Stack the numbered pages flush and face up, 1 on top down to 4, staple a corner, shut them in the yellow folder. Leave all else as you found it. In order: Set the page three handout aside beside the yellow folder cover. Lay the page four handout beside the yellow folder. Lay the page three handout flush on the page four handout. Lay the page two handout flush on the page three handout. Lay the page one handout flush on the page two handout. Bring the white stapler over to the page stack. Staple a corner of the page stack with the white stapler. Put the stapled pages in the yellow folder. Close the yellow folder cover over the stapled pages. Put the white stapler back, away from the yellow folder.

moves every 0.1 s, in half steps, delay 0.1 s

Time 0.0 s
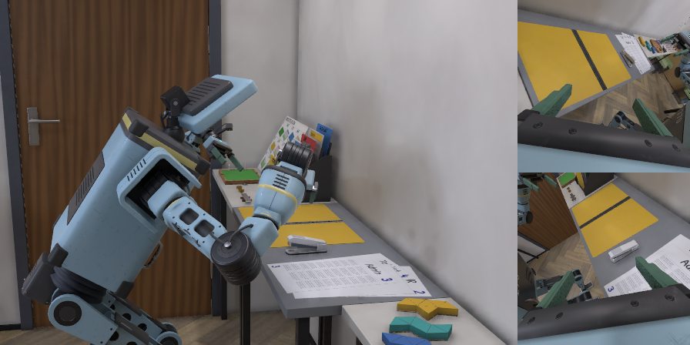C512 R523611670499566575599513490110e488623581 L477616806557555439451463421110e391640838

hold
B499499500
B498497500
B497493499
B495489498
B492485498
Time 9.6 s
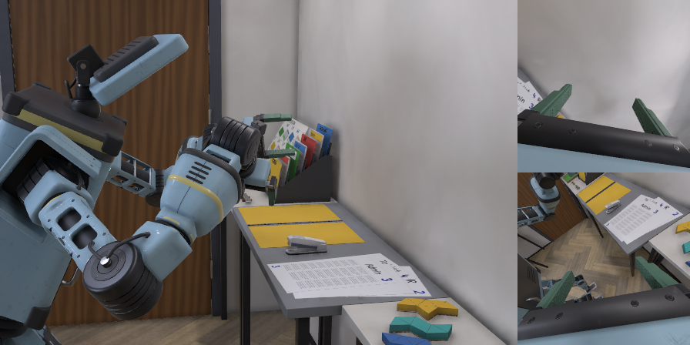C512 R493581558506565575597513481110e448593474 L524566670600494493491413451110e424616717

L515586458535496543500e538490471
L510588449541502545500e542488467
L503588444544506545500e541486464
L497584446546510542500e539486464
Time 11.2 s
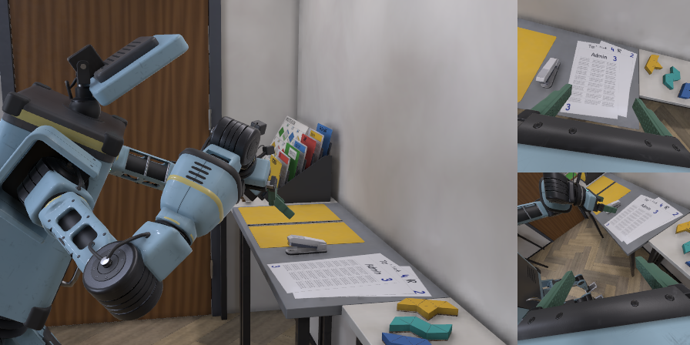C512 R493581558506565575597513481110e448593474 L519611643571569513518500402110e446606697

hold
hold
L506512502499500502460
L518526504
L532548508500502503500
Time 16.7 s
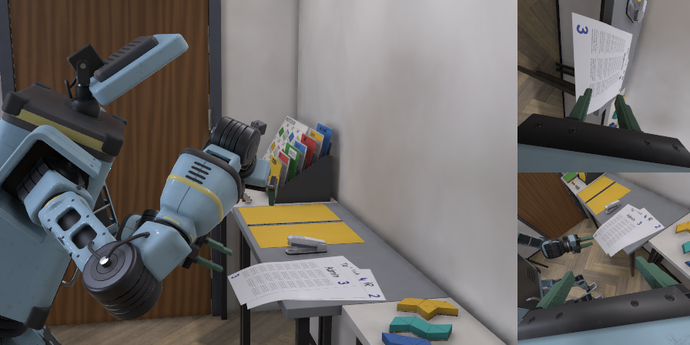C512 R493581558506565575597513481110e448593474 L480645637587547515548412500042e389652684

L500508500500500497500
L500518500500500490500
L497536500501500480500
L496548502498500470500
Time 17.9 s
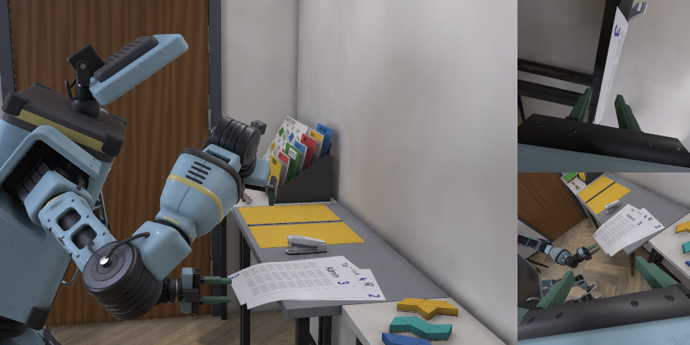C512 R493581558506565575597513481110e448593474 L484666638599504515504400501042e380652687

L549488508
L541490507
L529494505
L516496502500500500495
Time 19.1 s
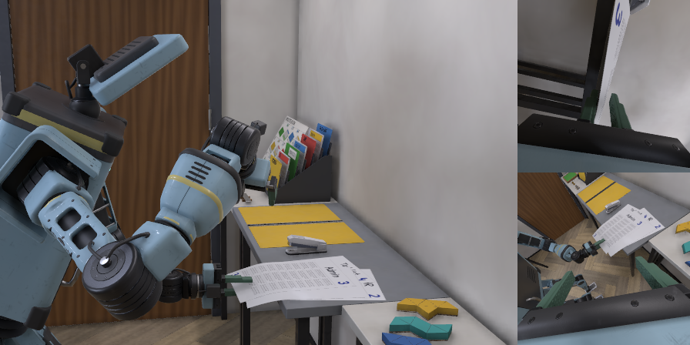C512 R493581558506565575597513481110e448593474 L497663640599504515504400501022e388652686

hold
L500500500500500500495
hold
L500500500500500500497
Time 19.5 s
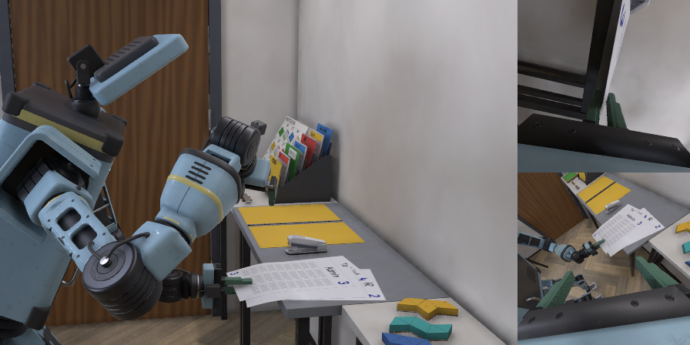C512 R493581558506565575597513481110e448593474 L497663640599504515504400501012e388652686

hold
L500500500500500500497
hold
L500500500500500500497
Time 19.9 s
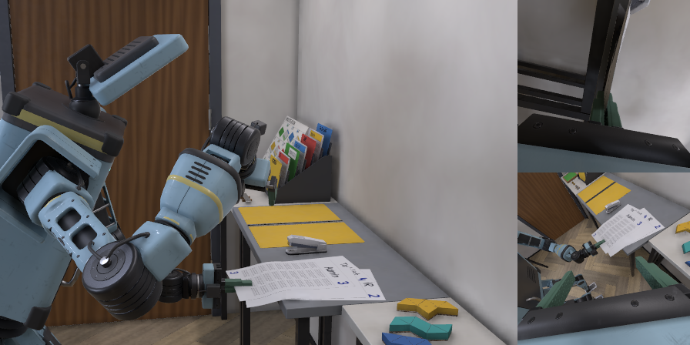C512 R493581558506565575597513481110e448593474 L497663640599504515504400501002e388652686

hold
hold
L500500500500500500505
hold
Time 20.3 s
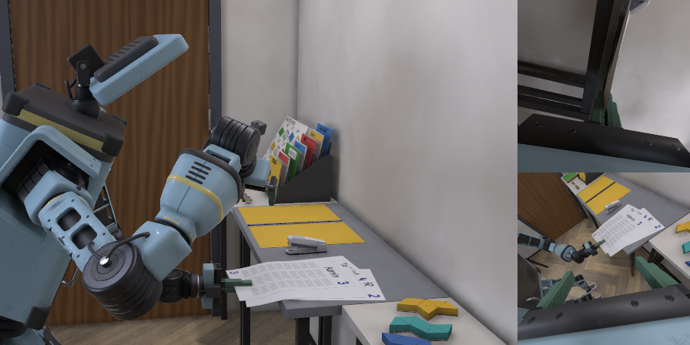C512 R493581558506565575597513481110e448593474 L497663640599504515504400501002e388652686

hold
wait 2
R500500500500500500460 L502492501499500504500
R500500500500500500460 L504480501500500510500
R500500500500500500460 L506460502498500519500e514496508
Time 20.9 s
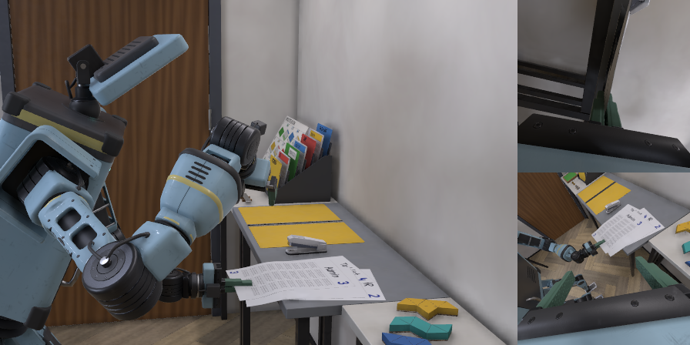C512 R493581558506565575597513481106e448593474 L497662640599505515505400501002e388652686

R500500500500500500460 L510442503497498526500e525494510
R500500500500500500460 L513430503495500532500e540492504
R500500500500500500467 L514424501494500533500e554490497
L520420503496500535500e571484487
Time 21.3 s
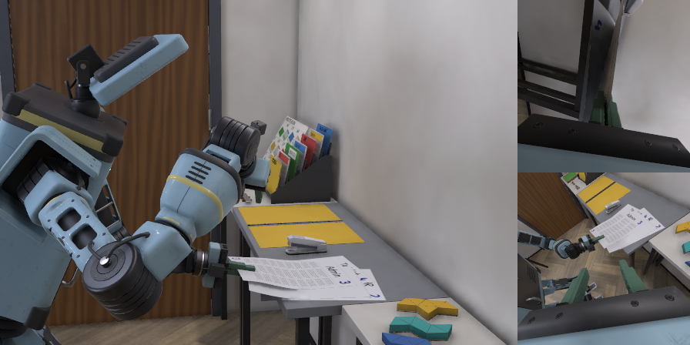C512 R493581558506565575597513481048e448593474 L499651641596523515523403504002e393651687

L528414504497500533500e589478478
L538408504495500532500e604468472
L546402506495500529500
L553398507496500525500
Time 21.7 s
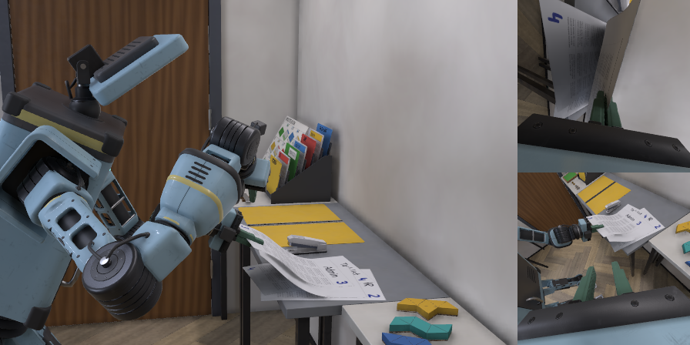C512 R493581558506565575597513481030e448593474 L506629642587548513548412507002e418643681

L557400509498500522500
L563398511498500516500
L567396512499500512500
L570396512498498509500
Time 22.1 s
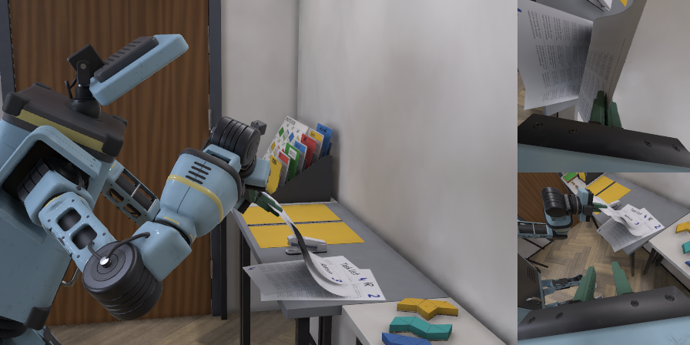C512 R493581558506565575597513481030e448593474 L518607643579561512560421509002e440627674

L570398512499498504500
L570398512500500503500
L570400512499500502500
L565404511
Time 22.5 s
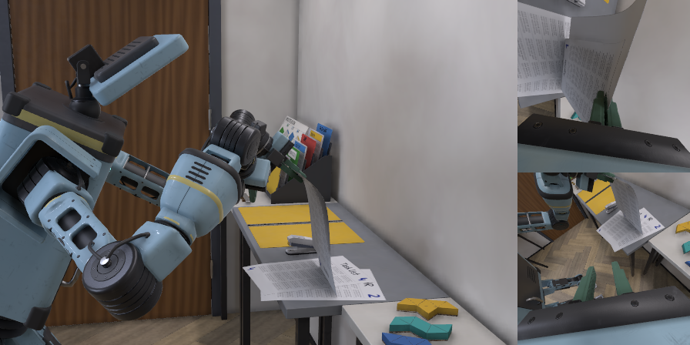C512 R493581558506565575597513481030e448593474 L532588645576564512564423509002e451611671

L558414510
L541438509
L526462505501500498500
L513484503
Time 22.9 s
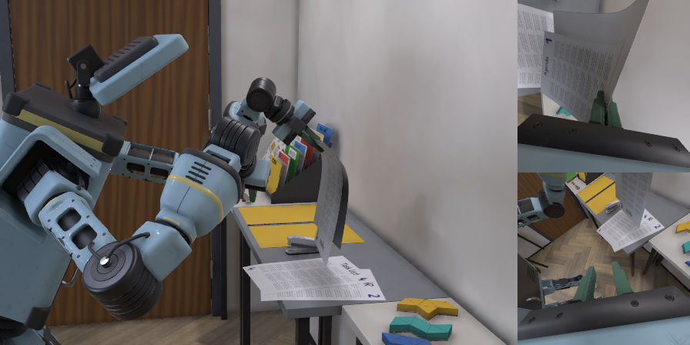C512 R493581558506565575597513481030e448593474 L543570647575565511564424510002e458592668

hold
hold
hold
hold
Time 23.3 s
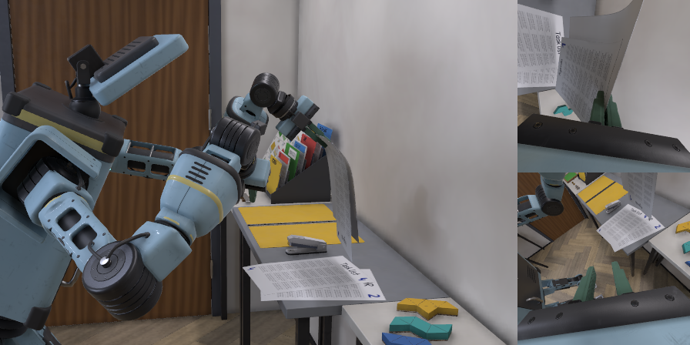C512 R493581558505565575597513481030e448593474 L545568647576564511564424510002e459589668

hold
hold
B500502500
B500506500
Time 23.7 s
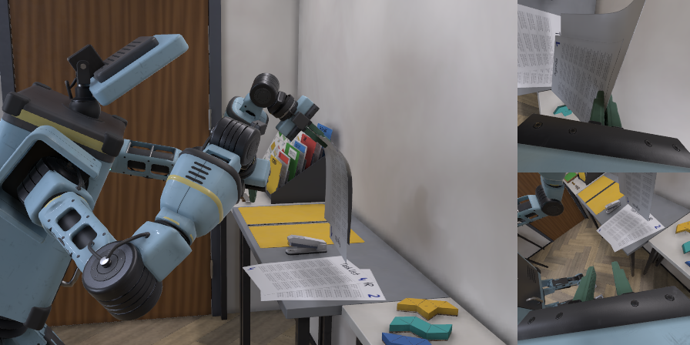C512 R493581558506565575597513481030e448593474 L545568647576564511564423510002e459589668

L500500503 B500509500
B500512500
B500515500
B500517500
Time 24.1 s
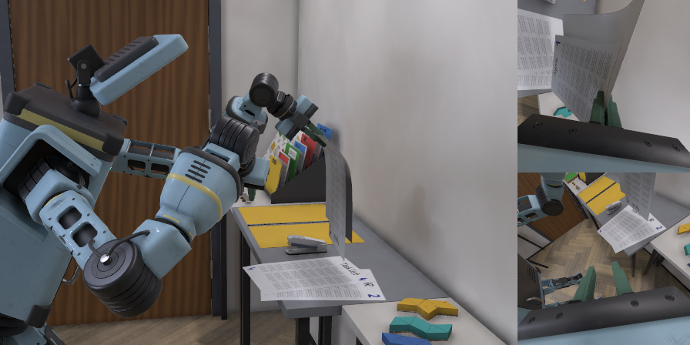C512 R492581562506565575597513481030e447593479 L544568652576564511564424510002e458589673

B501520500
B501523500
B500526500
B500528500
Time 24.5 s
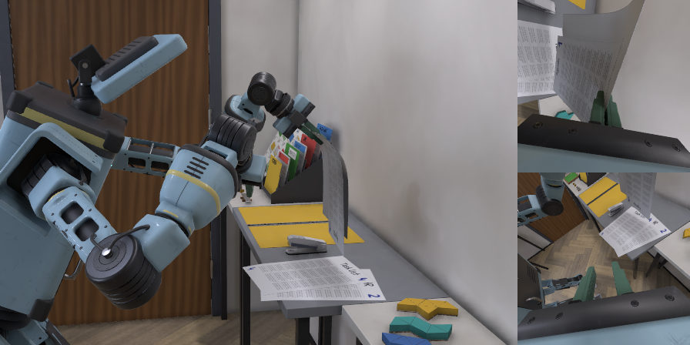C512 R491581570506565575597513481030e446593486 L543568659576564511564423510002e457589680

B500530500
B501531499
B501533499
B500535500
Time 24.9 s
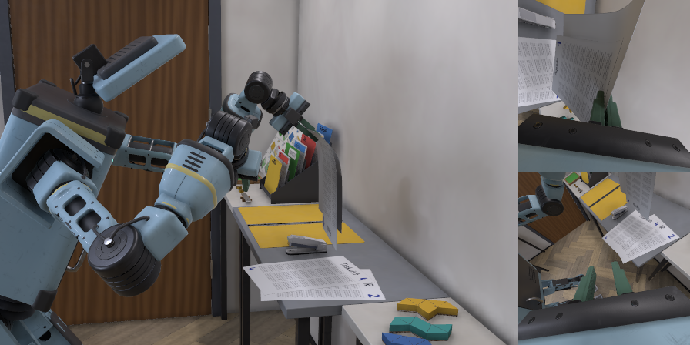C512 R489581584506565575597513481030e443593502 L541568673576564511564423509002e454589696

B500537500
B500538500
B501539500
B501539500
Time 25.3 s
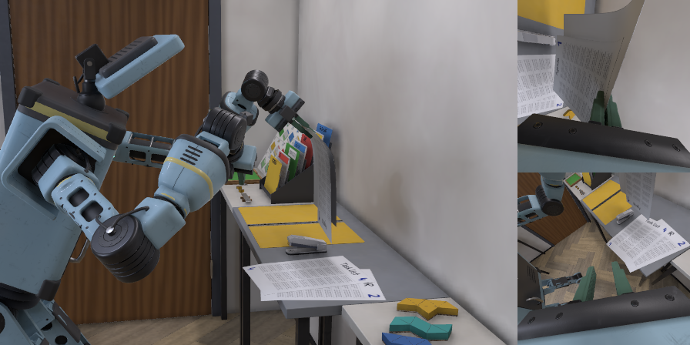C512 R486581598506565575597513481030e441593514 L538568687576564511564423509002e452589708

B501539500
B500539500
B500539500
B500539499
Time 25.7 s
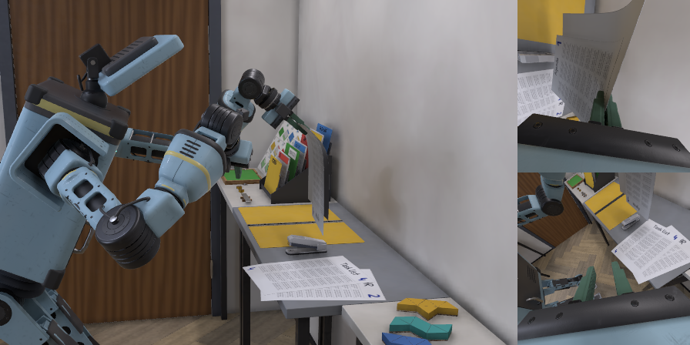C512 R483581617506565575597513481030e437593535 L535568706576564511564424509002e448589729

B501539499
B501538500
B500536500
B500534500
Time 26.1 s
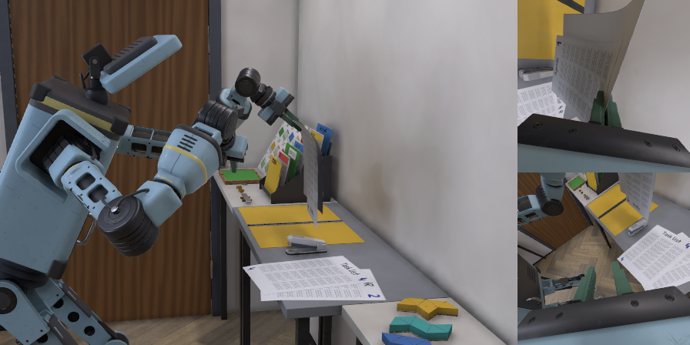C512 R481581631506565575597513481030e435593547 L533568721576564511564424509002e447589741

B500533500
B501532500
B501530500
B500527500
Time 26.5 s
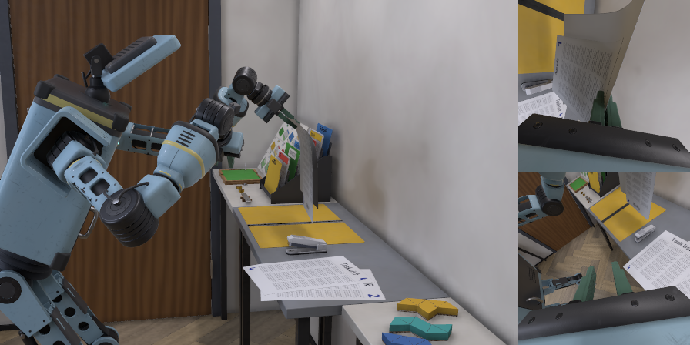C512 R478581646506565575597513481030e432593561 L530568735576564511564423509002e444589755

B500525500
B500522500
B500519500
B500517500
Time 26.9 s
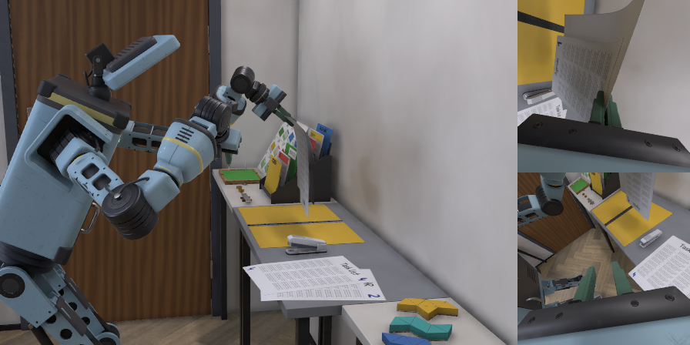C512 R476581657506565575597513481030e431593572 L528568746576564511564423509002e442589766

B501514499
B501511499
B500508500
B500505500
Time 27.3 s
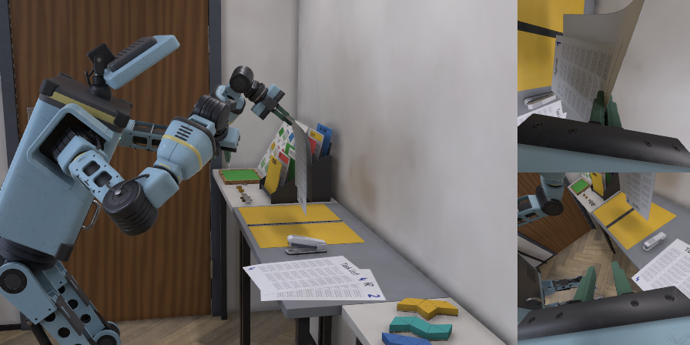C512 R475581663506566575597513481030e429593578 L528568752576564511564423509002e441589772

hold
hold
hold
hold
